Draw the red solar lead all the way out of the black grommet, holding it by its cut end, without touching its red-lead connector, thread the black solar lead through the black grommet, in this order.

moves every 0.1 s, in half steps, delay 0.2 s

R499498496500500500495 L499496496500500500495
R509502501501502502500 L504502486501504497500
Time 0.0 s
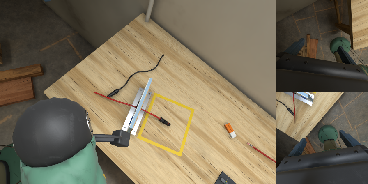C568 R481617257500600500524500403110e508582136 L431630393500600500524500403110e319630409

R526510510500508506485 L514510466502508493486
R549522520497514511500 L528522443503514489500
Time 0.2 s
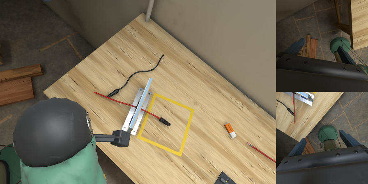C568 R482617258499600500523500403096e508582136 L432631392501600500523500403096e319630409

R570530528497520518490e511520522 L540532422503518484491e518506505
R583538534498522520500e519544534 L546538409502522480500e521506506
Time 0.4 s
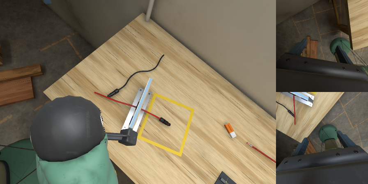C568 R487619260495600499519500402095e510585137 L434633387505600501519500402096e320630409

R585536535498522520490e523554539 L553540397503526476490e523500505
R587538535499524521500 L549540400501524477500
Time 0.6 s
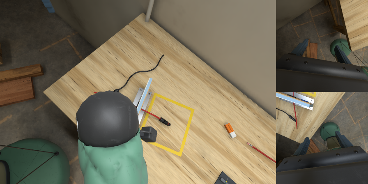C568 R498625265485599499509500400076e511588140 L441639375514599501508500400078e322631410

R585536534500524521490 L545536405500524479491
R583538536502524520500 L545538405498524480500
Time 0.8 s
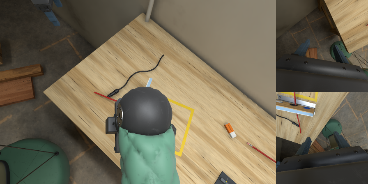C568 R506628268479598499502499400075e513593143 L445642367520598501502501400077e324630410

R583538536504524518490 L547538405497524478490
R585538535504524518500e513544546 L547538405497524478500
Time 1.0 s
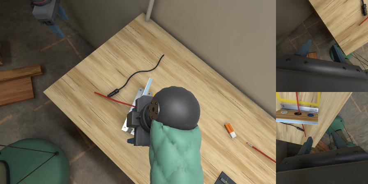C568 R515632272470596502492500400065e515599147 L450647357527596499493501400068e327628411

R585538535504524520490e512546549 L547538405495524478491
R585536535506524519500e511548553 L545538405493524479500
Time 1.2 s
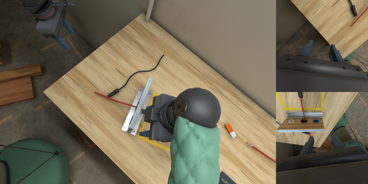C568 R525637276464593506484500401055e516603151 L456651347534594495484501401058e330625412

R583538536506524519495e510550556 L547538405493524479491e558456502
R571530530505520515500e507544553 L547538407493524479500
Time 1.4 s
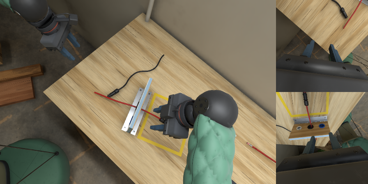C568 R537642281456589512473500404040e517608155 L462657335541590489473500404041e335621412

R554522523506514511500e504534545 L547536405493524479495e571442500
R529510512504508507500e502522531 L539534418493520484500e567448499
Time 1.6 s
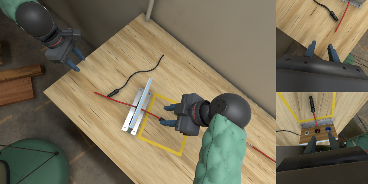C568 R544646285452586517466499406040e518612160 L468662325547587483465500406035e342616413

R509500503 L528522436494516487500
L515512462495510491500
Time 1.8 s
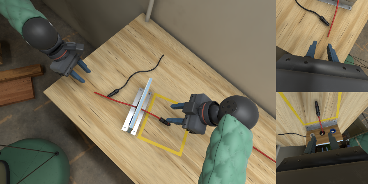C568 R547647286450585519464499407040e518614162 L472665317550584478458500409035e349610412

L505504484
L501498496
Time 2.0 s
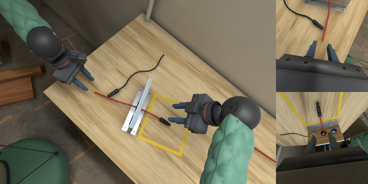C568 R547647286450585519464500407040e518614162 L473667314551582475456500410035e352608412

hold
hold
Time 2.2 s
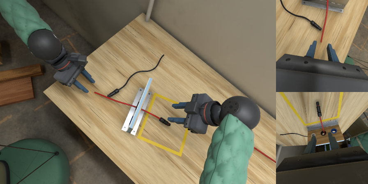C568 R547647286450585519464500407040e518614162 L473667314552582475456500410035e352608412

hold
L499496496
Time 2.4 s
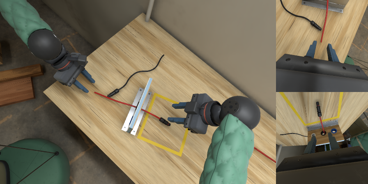C568 R547647286451585519464500407040e518614162 L473667314552582475456500410035e353608412

R497494497 L499494496
hold
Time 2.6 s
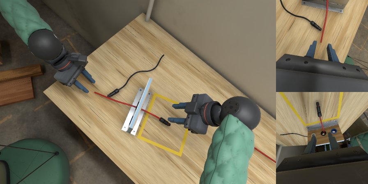C568 R547647286450585519464500407040e518614162 L473667313552582475456500410035e353608412

R497494497
R497496497
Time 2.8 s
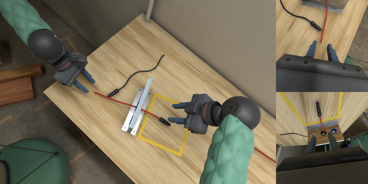C568 R547647286451585519464500407040e518614162 L473666313552582475456500410035e353608412

hold
L499498496500500500497
L506510492
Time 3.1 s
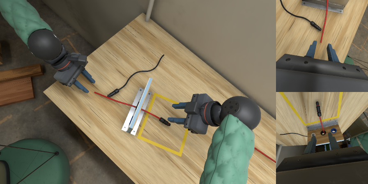C568 R547647286451585519464500407040e518614162 L473666314552582475456500410035e353608412

L517524488500500500497e542476495
L523534486e554468491
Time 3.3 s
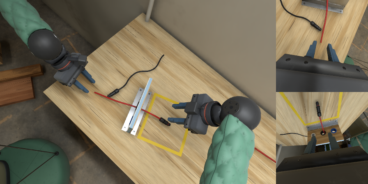C568 R547647286451585519464500407040e518614162 L474668313552582474456500410032e354607412

L525536486500500500497e556464490
L523534486e555460488
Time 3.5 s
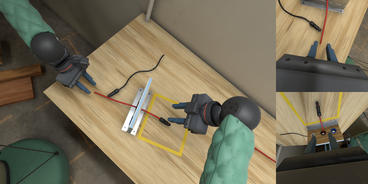C568 R547647286451585519464500407040e518614162 L477672312551582474456500410029e359603411

L519528487e556458484
L508516493e536470488
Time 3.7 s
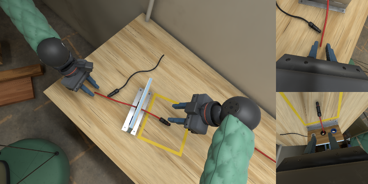C568 R547647286450585519464500407040e518614162 L480676310551582474456500410026e364599410

L501502497e519490494
Le510500499
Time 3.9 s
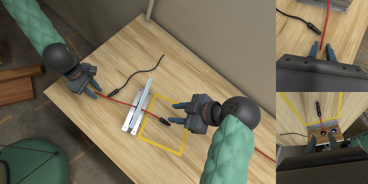C568 R547647286450585519464500407040e518614162 L481678310551582474456500410026e367596409

L497496499502500499474
hold
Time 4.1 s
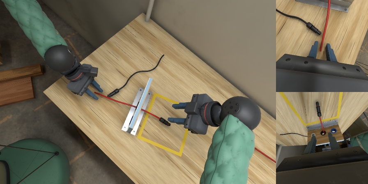C568 R547647286451585519464500407040e518614162 L481678310551582474456500410026e367596409

hold
L499498496
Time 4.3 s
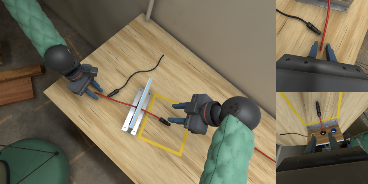C568 R547647286451585519464500407040e518614161 L481678310552582475456500410026e368596409

hold
hold
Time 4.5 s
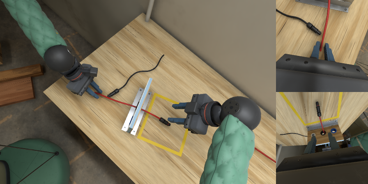C568 R547647285451585519464500407040e518614161 L481678310552582475456500410005e368596409

hold
hold
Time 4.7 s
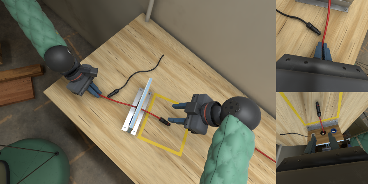C568 R547647286451585519464500407040e518614162 L481678310552582475456500410005e368596409

L496494499502500508500
L492492502507500515500
L488490502511500522500
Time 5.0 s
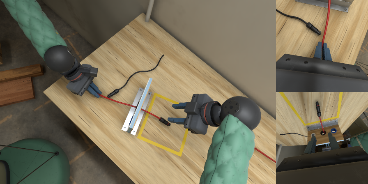C568 R547647286451585519464500407040e518614162 L481678310550583475456500410005e368595409

L482488504513500527500
L481488506517500532500
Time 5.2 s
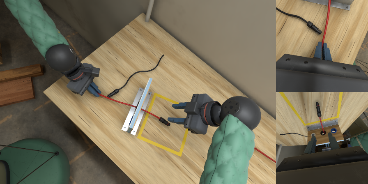C568 R547647286451585519464500407040e518614161 L480677310543587479456500410005e371590407

L481488506517500532500
L480486504515500533500e556454471
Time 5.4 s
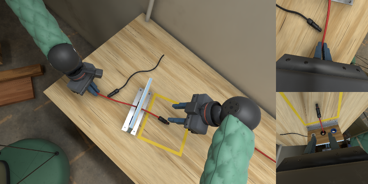C568 R547647286450585519464500407040e518614162 L478676312530594485456500410005e375584404

L481486506515498533500
L481488506517498532500
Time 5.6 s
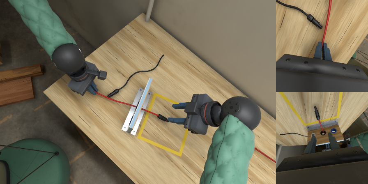C568 R547647286450585519464500407040e518614162 L476675312521597489456500410005e380578401

L482486504517500532500
L483486506517500532500
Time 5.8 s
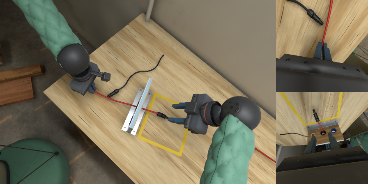C568 R547647286451585519464500407040e518614162 L474674313509599495457500410005e385573398

L481486506515500533500
L481486506515500533500
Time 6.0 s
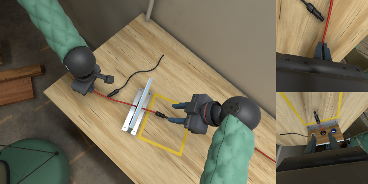C568 R547647285450585519464500407040e518614162 L472673314497600501457500410005e390568394

L481488506517500532500
L481488506517500532500
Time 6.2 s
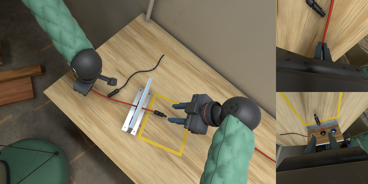C568 R547647286450585519464500407040e518614162 L470671315482598508457499410005e395564390

L483486506517498532500
L482486504514498531500e562494465
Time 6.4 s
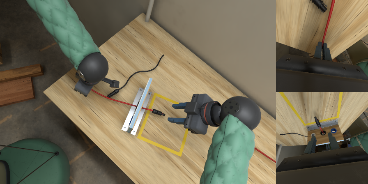C568 R547647286450585519464500407040e518614162 L469671316473595512457500410005e401561386

L482488504514500529500e555516482
L479492507509500520500e532528502
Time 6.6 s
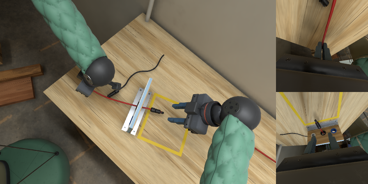C568 R547647285450585519464500407040e518614162 L467669316462591517458499409005e406559382

L474494511506500511500e513530513
L473496509e500520513
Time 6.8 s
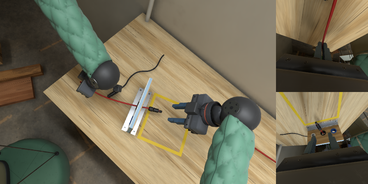C568 R547647286450585519464500407040e518614162 L464669318454586521458499409005e408561382

L477496506e498512507
L480496504e499510504
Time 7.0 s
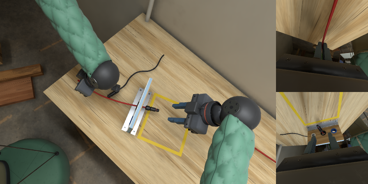C568 R547647286451585519464500407040e518614162 L462669319453586521457499410005e407563384

L482498504
L490498501
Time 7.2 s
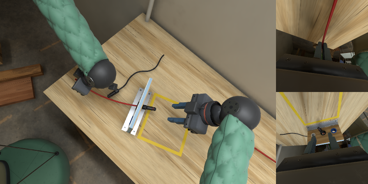C568 R547647285451585519464500407040e518614161 L460669319453586522457500410005e405563385

hold
hold
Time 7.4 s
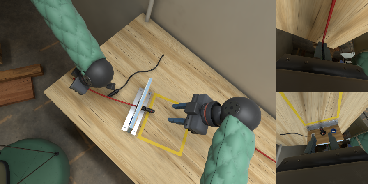C568 R547647285451585519464500407040e518614161 L459669320453586521457500410005e404563386

hold
L490492501498498494500
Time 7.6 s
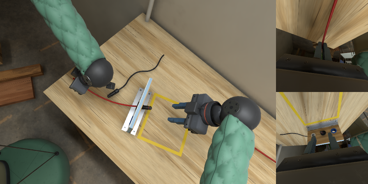C568 R547647286450585519464500407040e518614162 L459669320453586521457499409005e404563386

L482484504496498487500
L473478507491496478500
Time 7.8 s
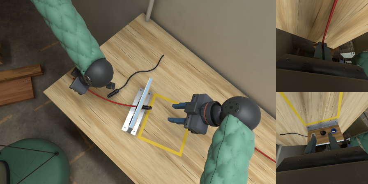C568 R547647286450585519464500407040e518614162 L459668320454587521458500409005e402564387

L468472511488494470500
R497496499 L462472512488494468500
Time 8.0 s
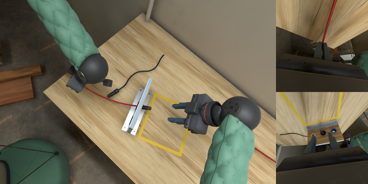C568 R547647286451585519464500407040e518614162 L455666321464592516460500408005e393565391

L462472512488494468500
L460472513486496469500e383578553
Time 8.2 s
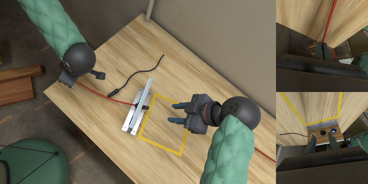C568 R546646286451585519464500407040e518614162 L451663323476596511462501408005e380569397

L458472514486500469500e379598550
R499498496 L460468513488504470500e389602540
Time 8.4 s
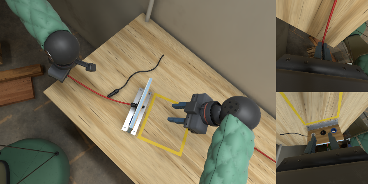C568 R546646286451585519464500407040e518614162 L448661324484599506463500407005e366577403

L468460511489510472500
L485450507491520478500
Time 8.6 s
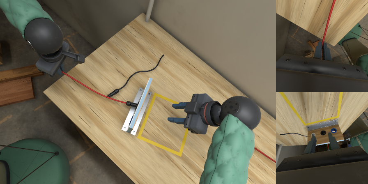C568 R546647286451585519464500407040e518614162 L444658326496600502462500408005e352589408

L503444503493528484500
L512440498491532486500
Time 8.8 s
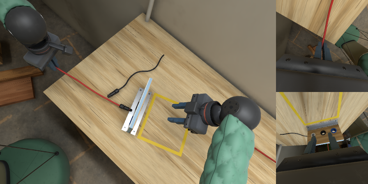C568 R546646286451585519464500407040e518614161 L442653327505600497455500411005e343598410

R501498496 L512440498489532487500
L511444503489530487500
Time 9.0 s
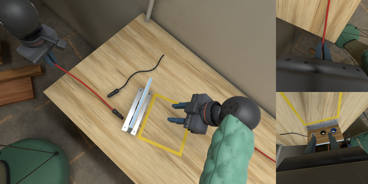C568 R547647285450585519464500407040e518614161 L443646327510599493445500417005e341601410

R497496499 L514448504489532487500
L517452507490532489500
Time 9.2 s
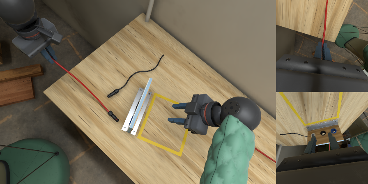C568 R547647285450585519464500407040e518614161 L445640328514598488435500424005e338603410

L520460510488534489500
L525466513489534491500
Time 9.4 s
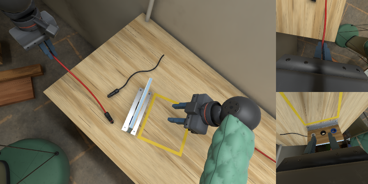C568 R547647286451585519464500407040e518614162 L447634329517597481424500435005e337604410

L528474516489532493500
L531478519489532493500
